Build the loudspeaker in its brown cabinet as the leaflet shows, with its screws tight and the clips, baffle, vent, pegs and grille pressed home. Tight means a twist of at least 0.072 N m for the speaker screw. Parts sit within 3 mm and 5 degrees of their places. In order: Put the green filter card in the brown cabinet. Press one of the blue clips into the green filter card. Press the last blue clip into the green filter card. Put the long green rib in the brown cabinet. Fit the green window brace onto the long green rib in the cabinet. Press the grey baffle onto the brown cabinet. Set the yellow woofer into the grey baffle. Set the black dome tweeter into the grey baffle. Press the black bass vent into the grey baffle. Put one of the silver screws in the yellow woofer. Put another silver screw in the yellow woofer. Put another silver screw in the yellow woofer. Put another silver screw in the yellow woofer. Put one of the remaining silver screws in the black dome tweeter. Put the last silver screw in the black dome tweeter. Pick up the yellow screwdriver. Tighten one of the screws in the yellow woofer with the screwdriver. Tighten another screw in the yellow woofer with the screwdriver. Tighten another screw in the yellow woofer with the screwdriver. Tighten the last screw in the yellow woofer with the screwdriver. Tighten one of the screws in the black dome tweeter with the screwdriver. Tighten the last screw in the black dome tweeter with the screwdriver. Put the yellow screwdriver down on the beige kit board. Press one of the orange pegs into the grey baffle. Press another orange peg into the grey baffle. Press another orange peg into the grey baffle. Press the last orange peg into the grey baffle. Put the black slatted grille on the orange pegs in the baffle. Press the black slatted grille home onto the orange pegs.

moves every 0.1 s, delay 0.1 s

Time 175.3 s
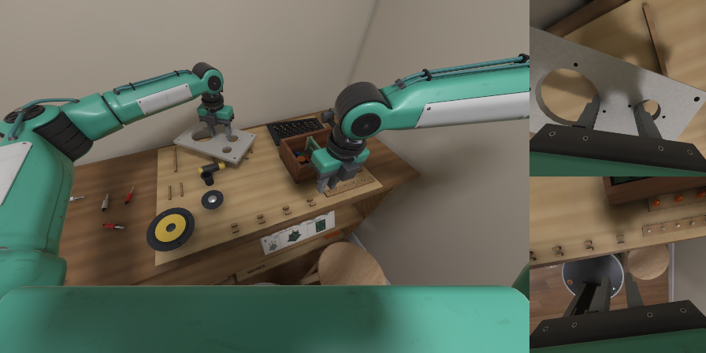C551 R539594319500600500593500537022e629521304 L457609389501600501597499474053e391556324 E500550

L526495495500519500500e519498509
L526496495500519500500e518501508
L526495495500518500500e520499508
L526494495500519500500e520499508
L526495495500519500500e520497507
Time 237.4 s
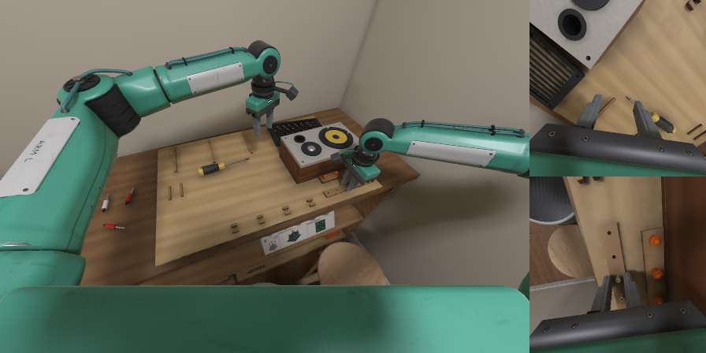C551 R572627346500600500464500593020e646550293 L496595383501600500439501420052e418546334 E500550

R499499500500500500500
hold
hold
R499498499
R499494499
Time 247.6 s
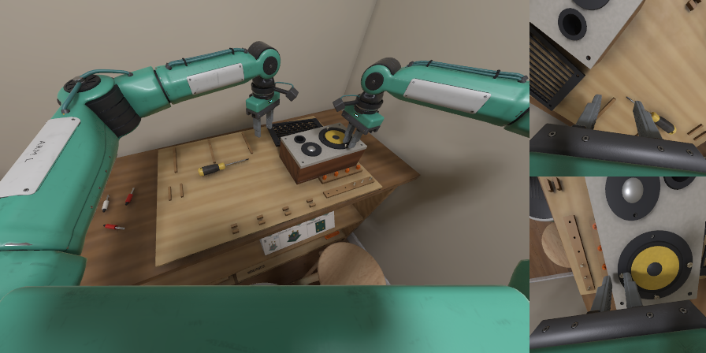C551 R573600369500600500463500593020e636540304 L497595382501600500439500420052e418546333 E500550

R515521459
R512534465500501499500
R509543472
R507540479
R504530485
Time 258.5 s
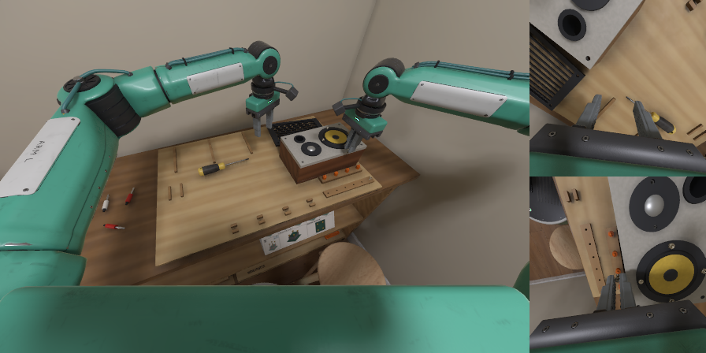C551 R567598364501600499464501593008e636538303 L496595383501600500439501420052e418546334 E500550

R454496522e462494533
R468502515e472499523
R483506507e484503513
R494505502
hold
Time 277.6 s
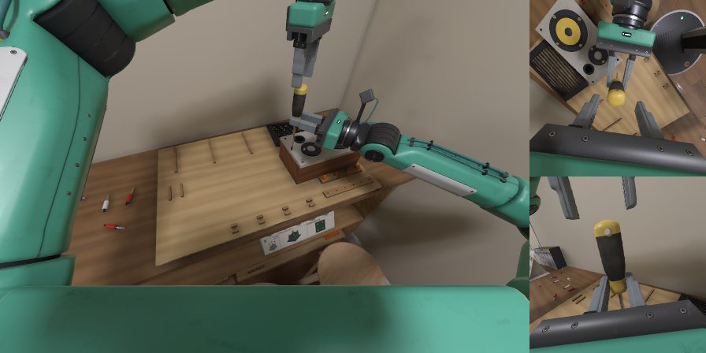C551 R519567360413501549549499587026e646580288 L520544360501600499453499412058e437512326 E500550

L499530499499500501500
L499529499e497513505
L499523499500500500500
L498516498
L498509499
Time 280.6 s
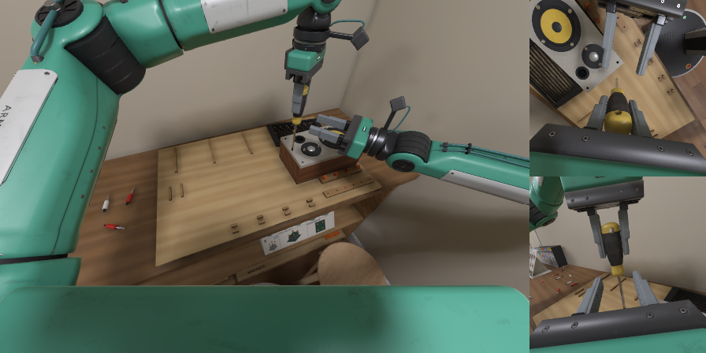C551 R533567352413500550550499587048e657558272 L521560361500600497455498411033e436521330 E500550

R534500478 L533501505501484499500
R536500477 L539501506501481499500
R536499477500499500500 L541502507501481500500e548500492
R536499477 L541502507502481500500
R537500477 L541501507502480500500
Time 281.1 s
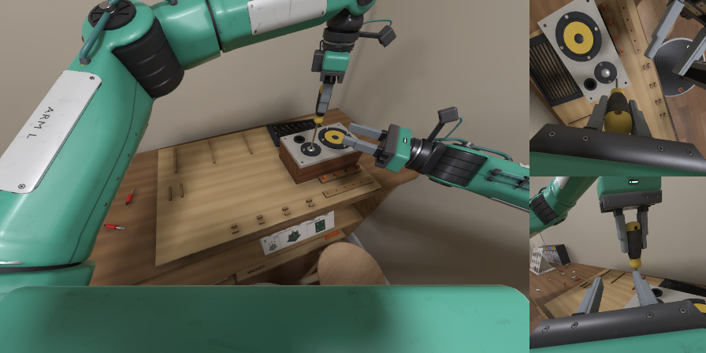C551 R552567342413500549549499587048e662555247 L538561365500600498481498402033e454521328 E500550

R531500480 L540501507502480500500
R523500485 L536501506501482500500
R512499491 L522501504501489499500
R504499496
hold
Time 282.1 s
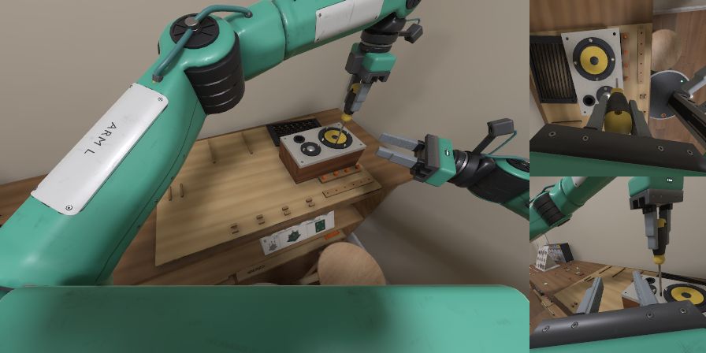C551 R566567333413500549549499587048e661563227 L557562369501600500513500401033e478523322 E500550

R499498499
hold
hold
hold
L498499499500499500500
L496499499 B500500498
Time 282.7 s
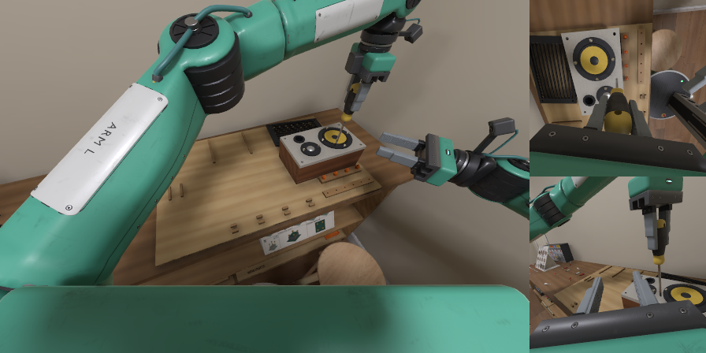C551 R566567334413500549549499587048e661563227 L557562369501600500513500401033e478523322 E500550

L494499500500499500500 B500500496
L493498501 B500500495
L491498501500499500500 B500500493
L489499502500498500500e494497502 B500500491
L488499503500497500500 B500500490
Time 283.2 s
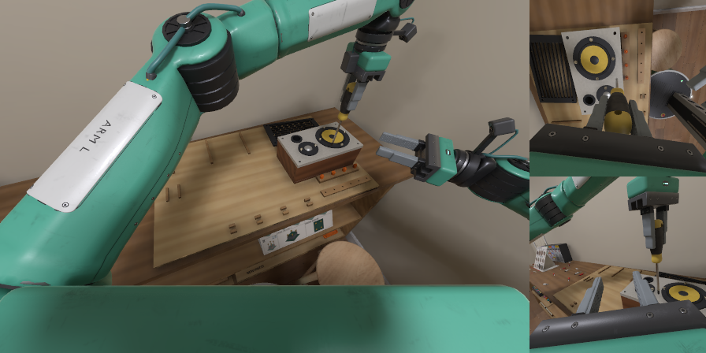C551 R566567334413500549549499587048e661563227 L554562370501600500515500401033e475523323 E500550

L486498503 B500500489
L484499504500498500500 B500500487
L482499504500497500500 B500500485
L482498504500496500500 B500500483
L480498504501496500500 B500500482
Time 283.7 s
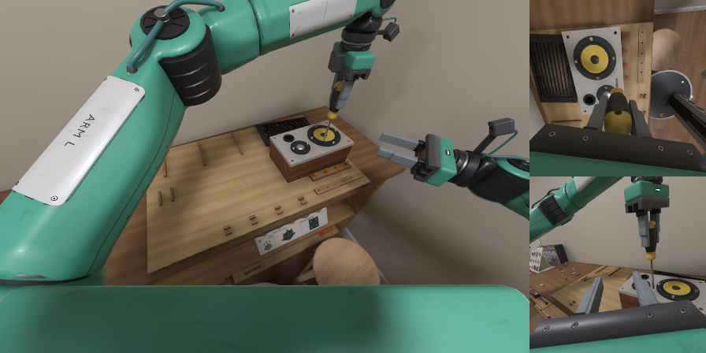C551 R566567334413500549549499587048e661563228 L547563372501600500520500402033e468522325 E500550

L479498505500496500500 B500500481
R499499499 L477499505500496500500 B500500481
L476499505500496500500e481497503 B500500480
L474499505500496500500 B500500478
L474498505500495500500 B500500477
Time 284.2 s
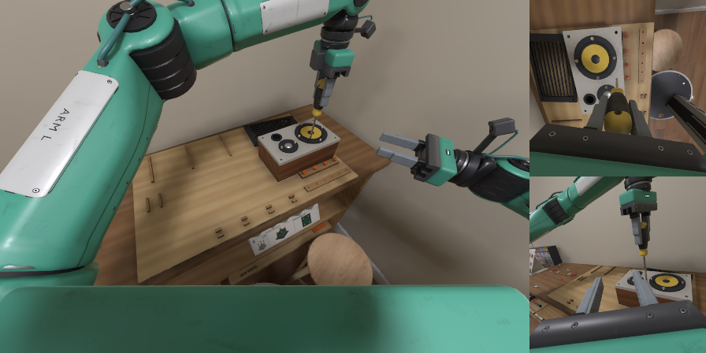C551 R567567334413500549549499587048e661563227 L537563375501600500526500404033e457521328 E500550

L474498504500495500500 B500500476
L473498504500495500500 B500500476
L471498504500495500500 B500500476
L470498503500495500500e475498501 B500500475
L471499503500495500500e476497500 B500500475
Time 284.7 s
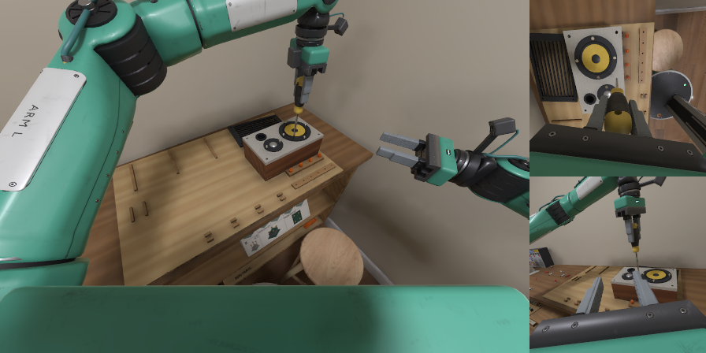C551 R567567334413500549549499587048e661563228 L522562378501600500536500407033e444520329 E500550

L471498502500495500500 B500500474
L470499502500495500500 B500500475
L470499501500495500500 B500500475
L470499501500495500500 B500500475
L471498500500495500500e478498497 B500500475
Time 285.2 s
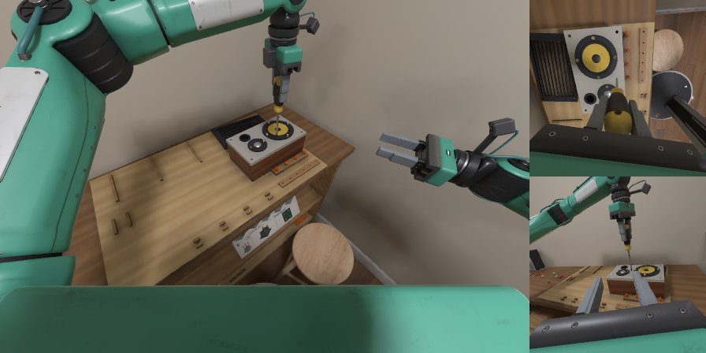C551 R567567334413500549549499587048e661563227 L508562379501600500543500410033e430520329 E500550

L472498499500495500500 B500500475
L472498499500495500500 B500500476
L472499499500495500500 B500500476
L473499499500495500500 B500500477
L475499498500496500500 B500500478
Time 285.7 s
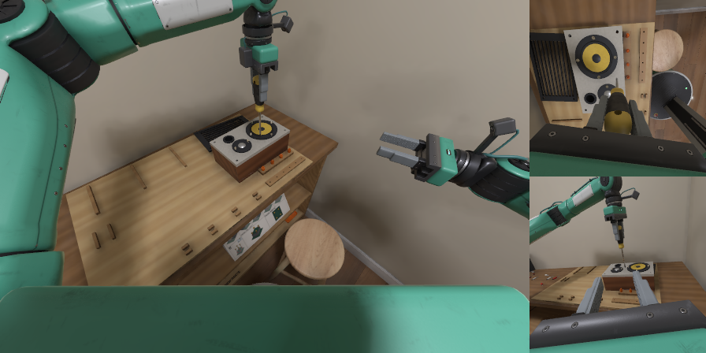C551 R567567334413500549549499587048e662563227 L494562379501600501551500414033e417519327 E500550

L476499497500496500500e483498495 B500500480
L477499497500496500500 B500500480
L478498497500496500500 B500500481
L479499497500497500500 B500500482
L481498497500497500500 B500500484
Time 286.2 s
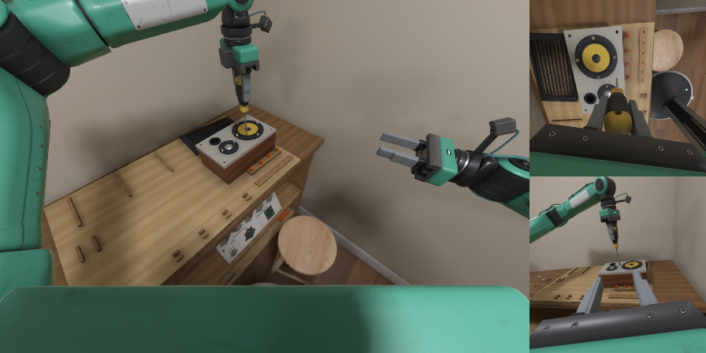C551 R567567334413500549549499587048e662563228 L481562378501600501558500419033e406519324 E500550

L482499497500497500500 B500500486
L484499497500497500500 B500500487
L486499497500498500500 B500500488
L488498497500498500500 B500500490
L490498497 B500500492
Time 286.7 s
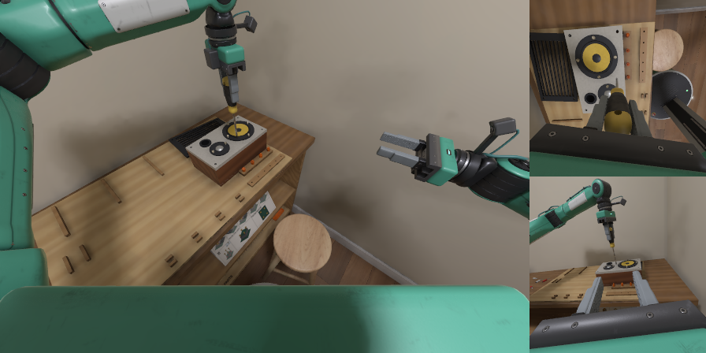C551 R567567334413500549549499587048e662563227 L473562377501600500562500421033e400520322 E500550

L491499498500498500500 B500500493
L494499498 B500500494
L496499498 B500500496
L497499498
Le501496499
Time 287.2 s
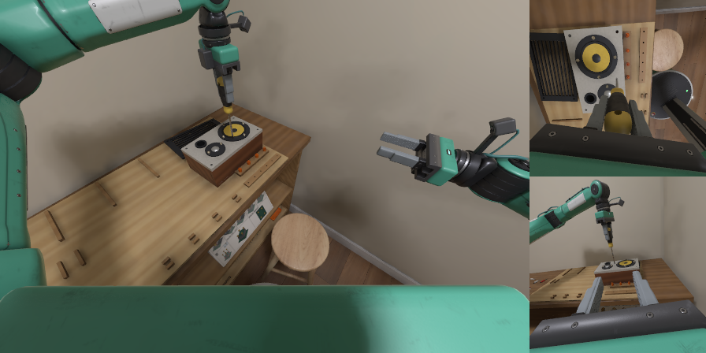C551 R567567334413500549549499587048e662563227 L470562376501600500564500423033e397520321 E500550

hold
hold
L499499499
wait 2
L500499500500499500500
L505500504500496500500
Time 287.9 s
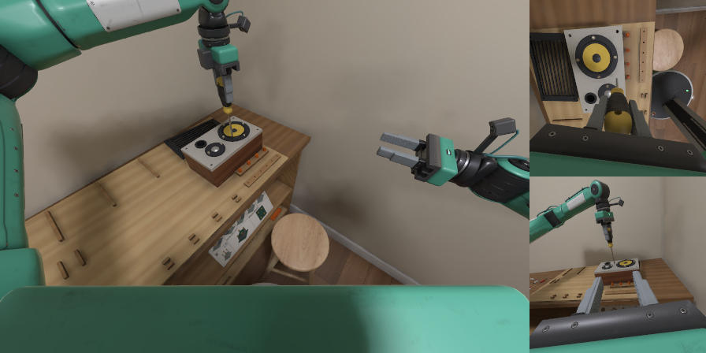C551 R567567334413500549549499587048e662563227 L470562376501600500563500423033e397519320 E500550

L512501509500492500500
L520502515500487500500
L525502519501483500500
L523502518501484500500
L516501513501485500500
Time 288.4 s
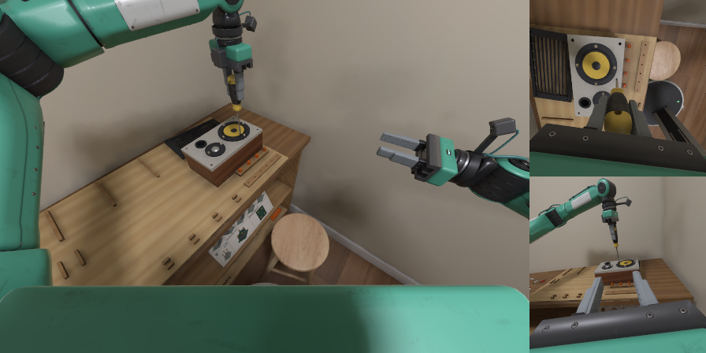C551 R567567334413500549549499587048e662563227 L478563383501600500576499435033e407519324 E500550

L507500506500471499500e513496502
L501499500500455499500e506491498
L499498497501446500500
L499499497501445500500
L499499498500444500500e504491497
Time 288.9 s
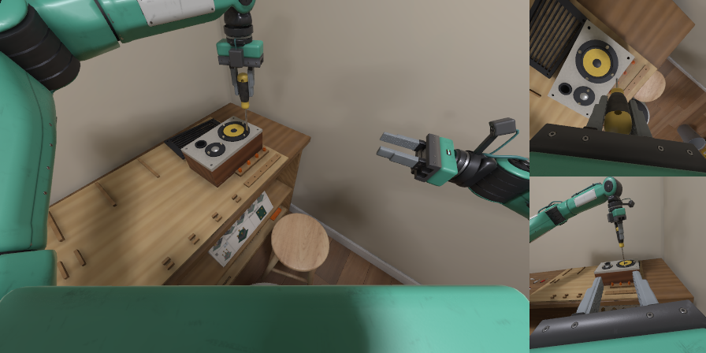C551 R567567333413500549549499587048e662563227 L482564387501600500598499482033e413516325 E500550

L499498498500444500500
L500498497500444500500e506488496
L500499497500448500500
L499499498500466500500
hold
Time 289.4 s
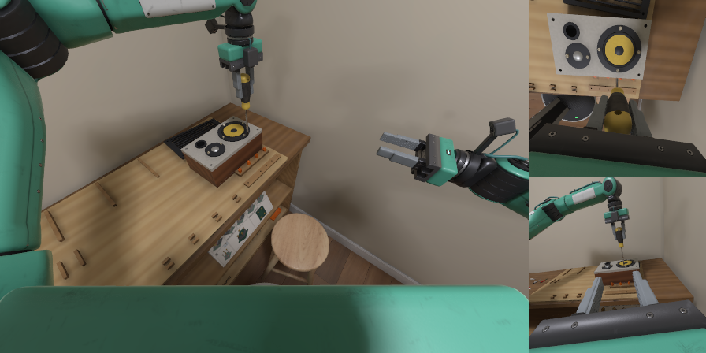C551 R567567334413500549549499587048e662563227 L482564386501600500568499573033e414511323 E500550

hold
hold
hold
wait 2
L498498499
hold
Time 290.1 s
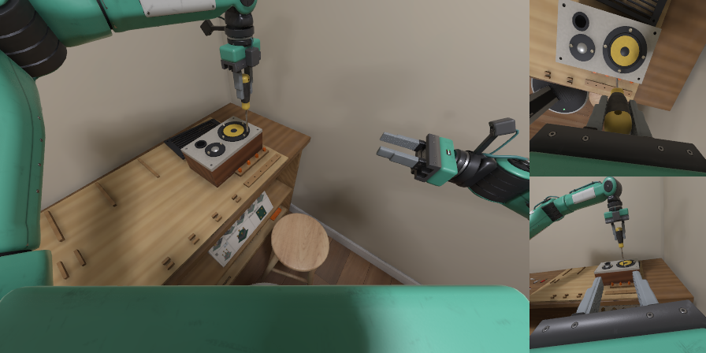C551 R567567334413500549549499587048e662563227 L482564386501600500552499585033e414511323 E500550

hold
L499499499
hold
L494500502
L486500506501500499500
L483501507
L489503503
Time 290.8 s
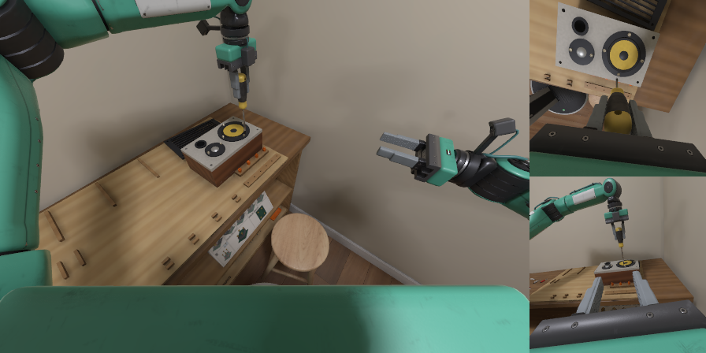C551 R567567334413500549549499587048e661563227 L479564388501600501552498585033e412511323 E500550

L497506500
L500507498e503501502
L500506499500511500500e502503502
L498504499500531500500e500508504
L498504500499547500500e499514506
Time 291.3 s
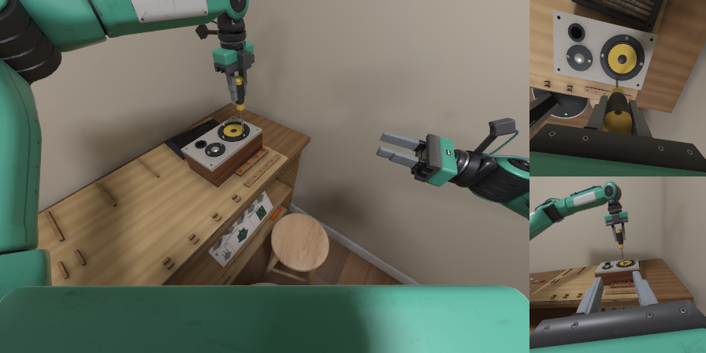C551 R567567334413500549549499587048e662563227 L478566388501600502557498582033e411512323 E500550

L498504500499552500500e499513506
L498504500500553500500e499512505
L498504500500554500500e499512505
L498504501500554500500e500512505
L499504501500554501500
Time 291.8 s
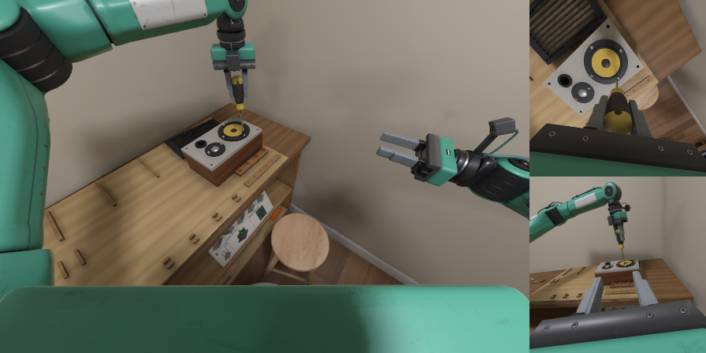C551 R567567334413500549549499587048e662563227 L477566389502600501600498507033e410517325 E500550

L499503501500553501500
L499503500501553501500e501510504
L499503500501554500500
L500503500501554500500e501509504
L501503501501553500500
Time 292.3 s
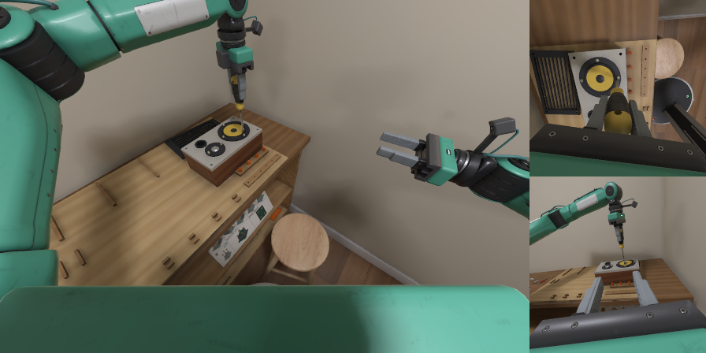C551 R567567334413500549549499587048e662563227 L477566389501600500556500417033e410522327 E500550

L501503501501553499500e501508503
L501503500501554499500
L501503500501554499500
L502503499501554499500e500508503
L502503499500553498500
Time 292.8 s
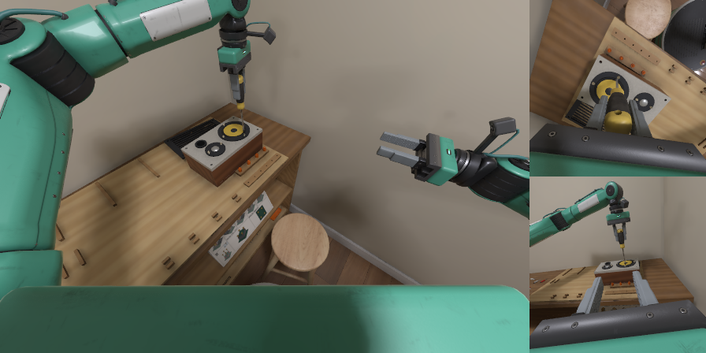C551 R567567334413500549549499587048e662563227 L478566390500600500464500407033e411525328 E500550

L502503498500553498500e499508502
L501503498500554498500
L501503498500554499500e499508502
L501503497500554499500
L500503497499554499500
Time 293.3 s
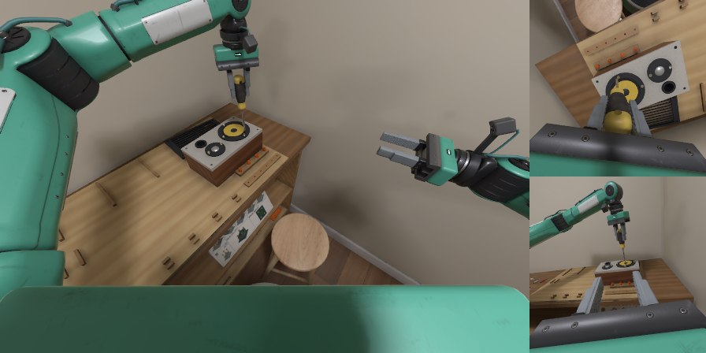C551 R567567334413500549549499587048e662563227 L478566390500600502403500475033e410528329 E500550

L500503497499554499500e499508502
L500503497499542499500
L500503497499522499500
hold
hold
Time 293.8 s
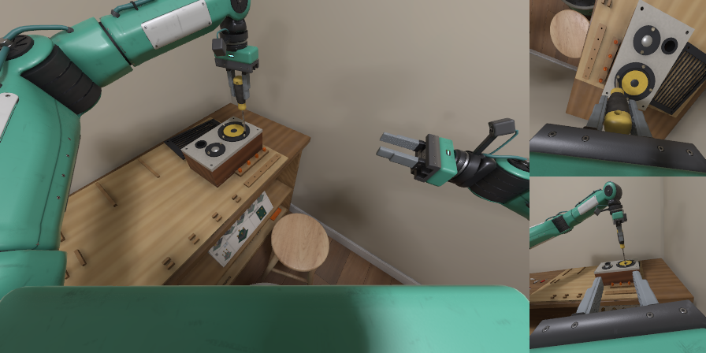C551 R567567334413500549549499587048e662563227 L479567389501600503408500540033e409530329 E500550

L499499498498494499500
L499495497498489499500
L500491497499491500500
L501489497500495500500
L505493496500494500500
